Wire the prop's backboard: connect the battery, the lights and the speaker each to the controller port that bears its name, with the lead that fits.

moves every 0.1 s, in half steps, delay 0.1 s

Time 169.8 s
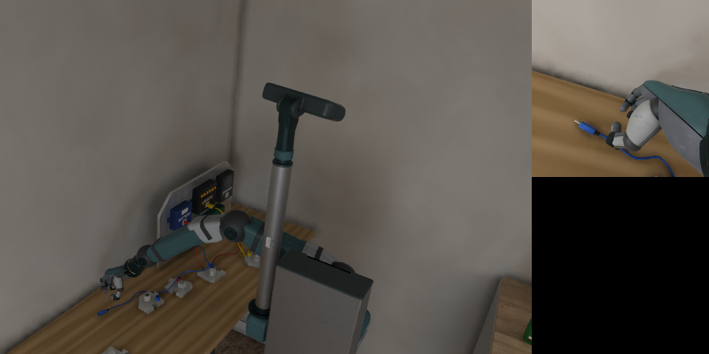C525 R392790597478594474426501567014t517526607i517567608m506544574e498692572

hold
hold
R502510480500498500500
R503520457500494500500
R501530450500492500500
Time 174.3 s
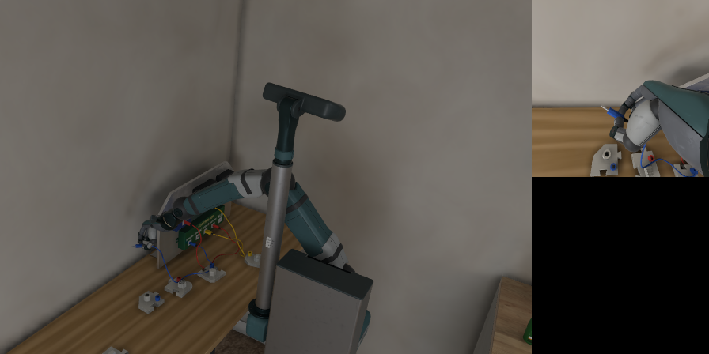C525 R422743610466589470447508584000t518536605i519556607m507545563e525652570

R606468574491532501500
R608472575491532501500
R611472574491534501500
R609472573491534503500
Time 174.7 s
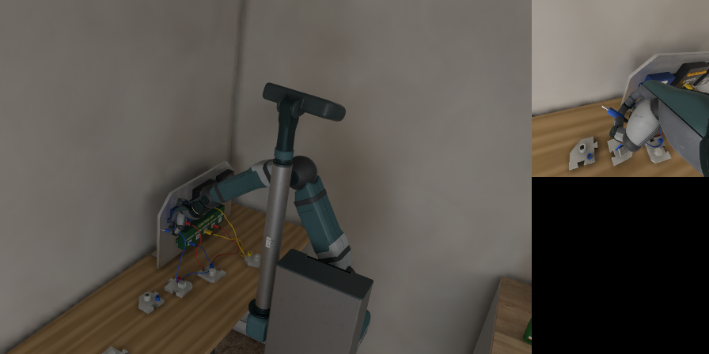C525 R444735625458587473468514594000t518536605i519556607m507545563e539643571

R609474573491536503500
R608474575491536503500
R605474572492536504500
R595478564492532504500
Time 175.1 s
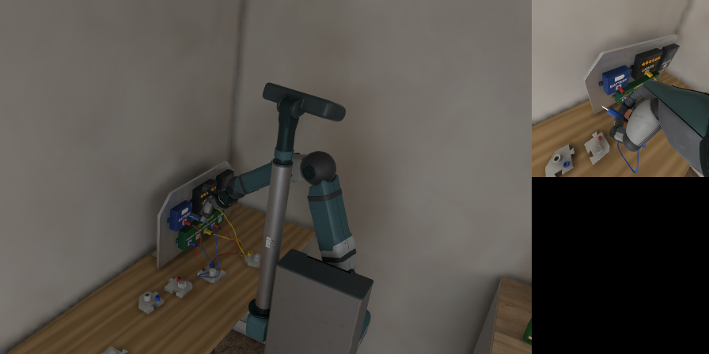C525 R466729639449583480493519598000t518536605i519556607m507545563e552637570

R576482552495526503500
R557486539497518501500
R532494523498510499500t503520487i505480485
R513498511t503516490i504483488m500501498
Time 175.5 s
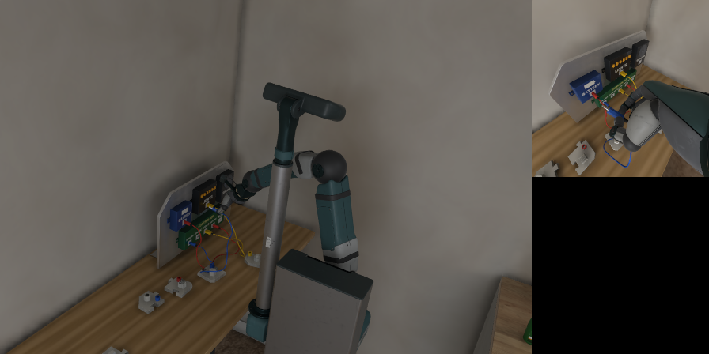C525 R479726648444581486509523597000t518536605i519556607m507545563e559635568

Rt502512493i503487491
Rt501508495i502490494
R502500501t501508496
Ri502490494m500500501
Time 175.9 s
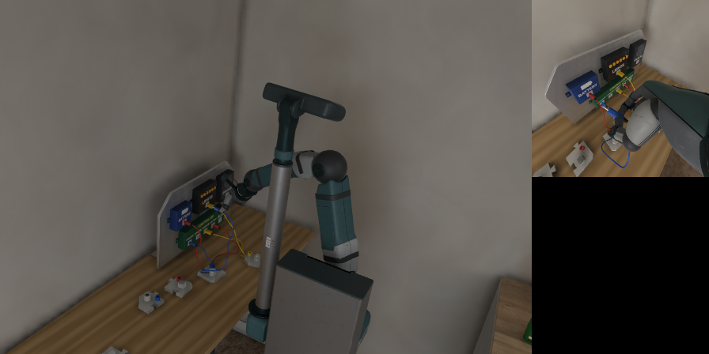C525 R480726649444582486509523597000t518535605i519556607m507546561e559635568

hold
hold
B506500500
B516500500
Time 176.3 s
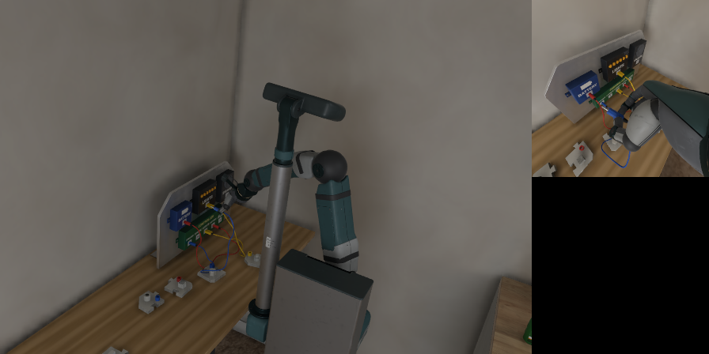C525 R480726649444582486509523597001t518535606i519556607m507546562e559635568

B529500500
B540500500
B549500500
B556500500
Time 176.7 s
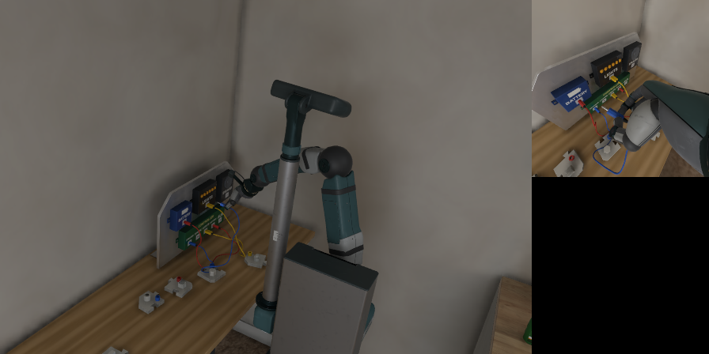C525 R486726661444582486509523597001t518535606i519556607m507546562e564635578

B561500500
B565500500
B567500501
B566500501
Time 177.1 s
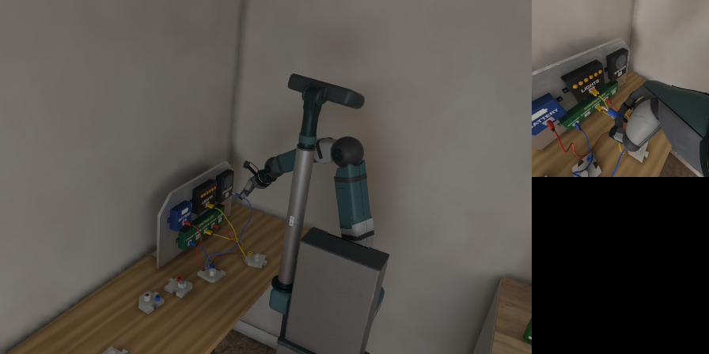C525 R499726684444582486509523597001t518535606i519556607m507546562e576635601

B563500501
B557500500
B550500500
B540500500
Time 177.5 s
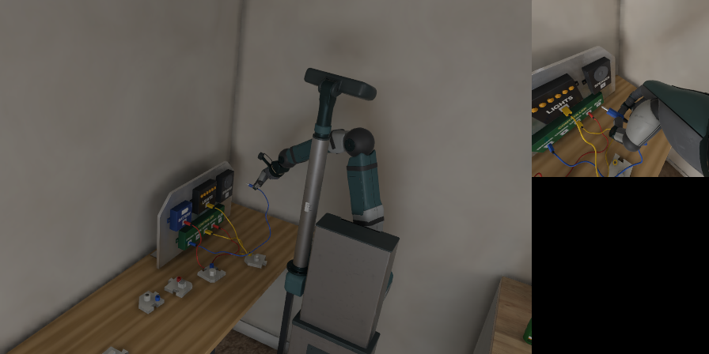C525 R511726707444582486509523597001t518535606i519556607m507546562e589635624

B530500500
B519500500
hold
hold
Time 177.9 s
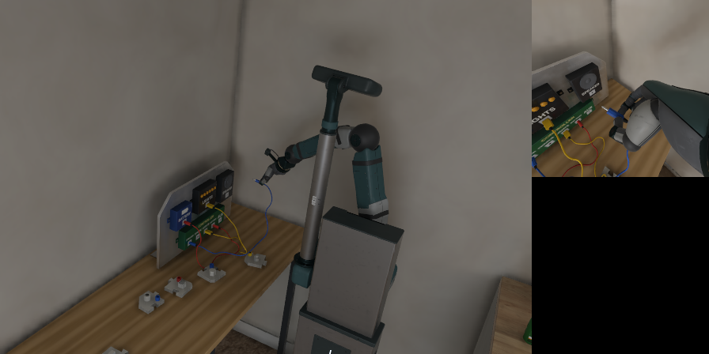C525 R517726717444582486509523597001t518535606i519556607m507546562e596635636

hold
hold
hold
hold
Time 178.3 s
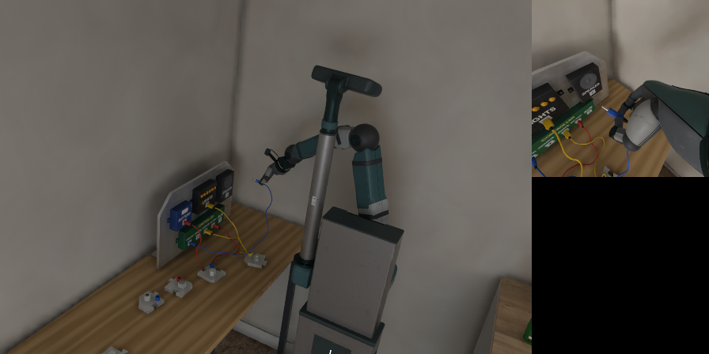C525 R517726717444582486509523597001t518535606i519556607m507546562e596635636

hold
hold
R499504502498500499500
R492520512490504497500
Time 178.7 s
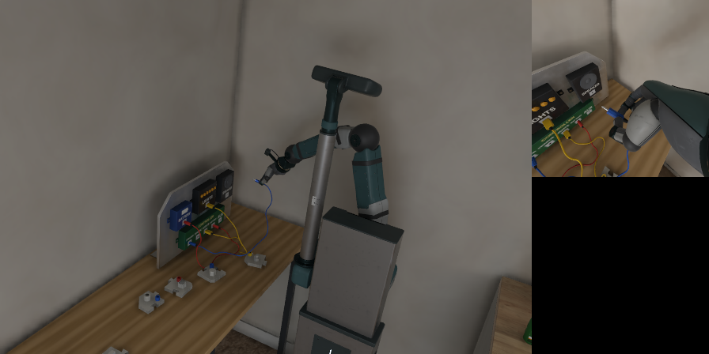C525 R516726717444582486509523597001t518535606i519556607m507546562e596635636

R481540525483510493500
R472564541474514490500
R465580550467518485500
R462588553464520482500t501510494i502489493m500499501
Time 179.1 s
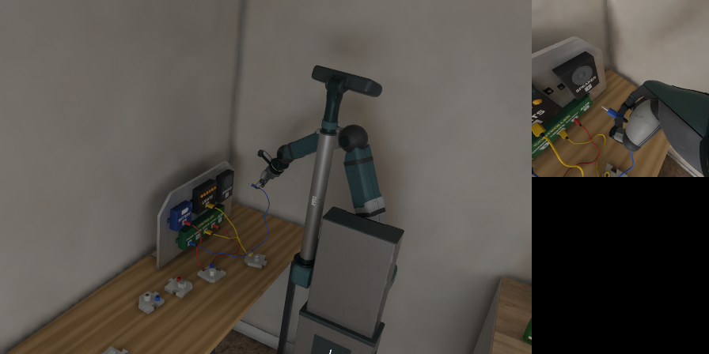C525 R512736723448582478518536591001t518535606i519556607m507546562e589640645

R459590554464522482500t501513493i503487492
R456582553471520484500t501515491i502485489
R452566550479516487500t503517490i502483488
R452542539488510492500t503519488i504481486
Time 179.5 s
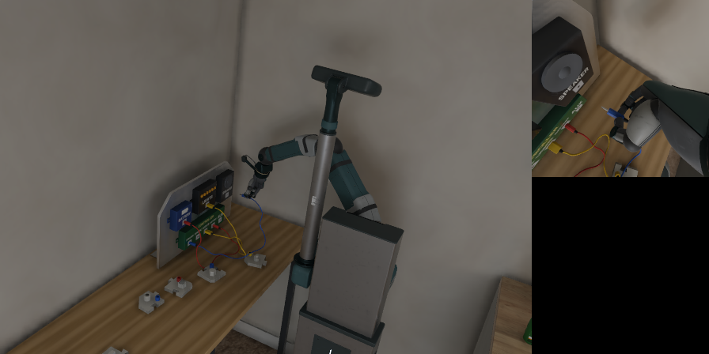C525 R503754733454582465537554576000t517535605i519556607m507545563e573658664

R458520526t504522486i505479484
R467508517500500500500
R477504514
R487502508t503520487i505480485
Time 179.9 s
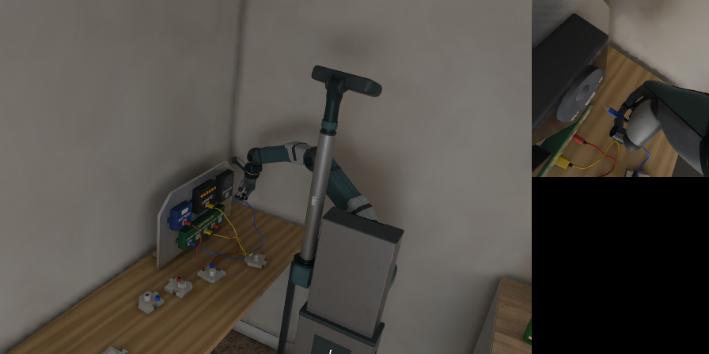C525 R495759739455581462540556573000t518536605i519556607m507545563e565672671

Rt503516490i504483488m500501499
Rt502512493i503487491m500501498
Rt501508496i502490494
hold
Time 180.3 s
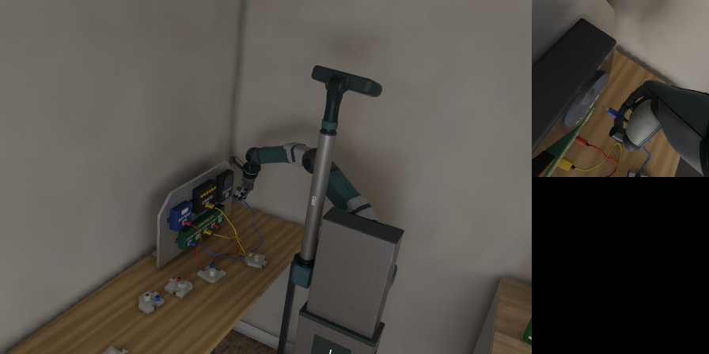C525 R494759739455581462540556573000t518536605i519556607m507546562e564674672

Rm500500501
R497498503t501507496i502492495
R489498507502498501500t501505497i501493496
R487500508i501494496
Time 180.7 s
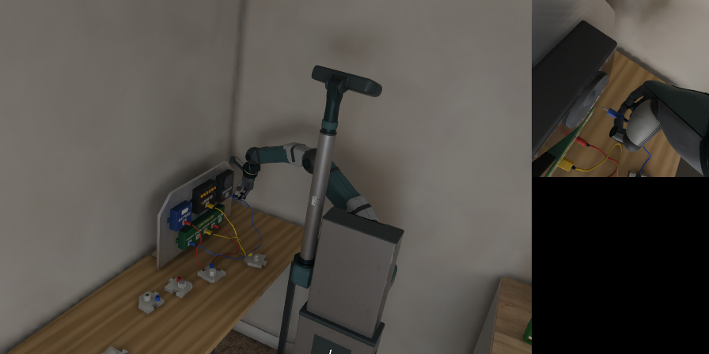C525 R493759740455581462540556573001t518535605i519556607m507546562e564675672

R487498508t501504498i501494497m500499500
R490498505t500503498
R493500502i501495497
R495500503
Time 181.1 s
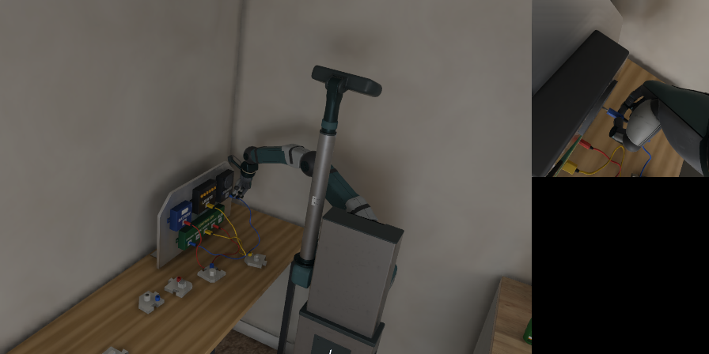C525 R491759741455581462539556573001t518535605i519556607m507545562e563678673

R497502501t501502499
hold
R500498500
R500494500
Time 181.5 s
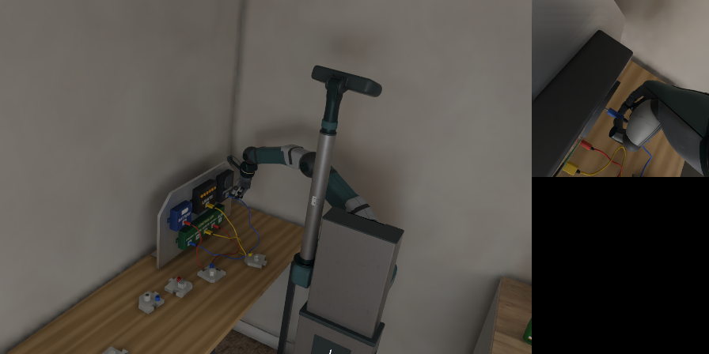C525 R490759742455581462539556573001t518535606i519556607m507545562e562679673

R500494500
hold
R497500501500500500500
R497502501
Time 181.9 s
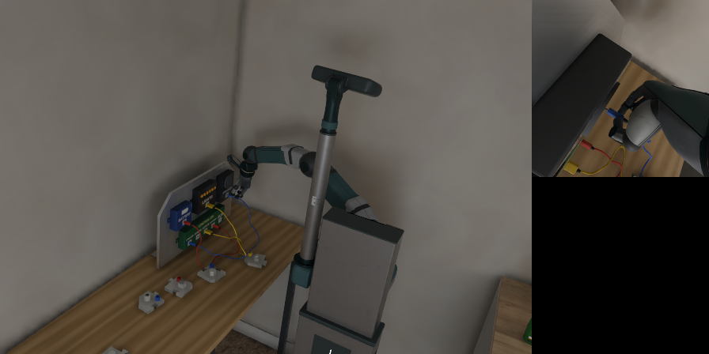C525 R490759742455581463539556573001t518534606i519556607m507545562e562679673

R497502501
R497502501
Rt500503498
Rt500505498i501494497
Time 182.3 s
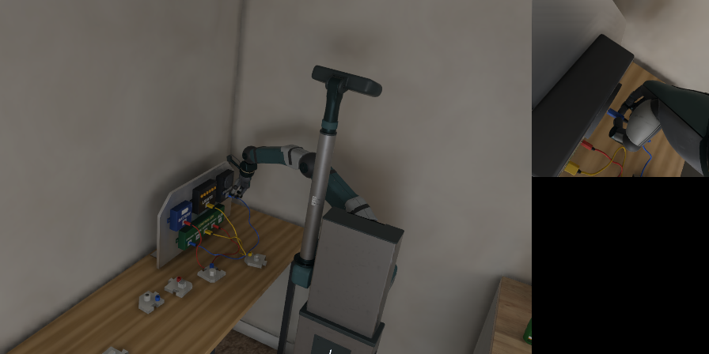C525 R490759742455581462539556573001t518535606i519556607m507545562e562680673

Rt501506497i502492496
Rt501507496
R496498501t502514492i502486491m500500501
R491498501t503521486i503479484
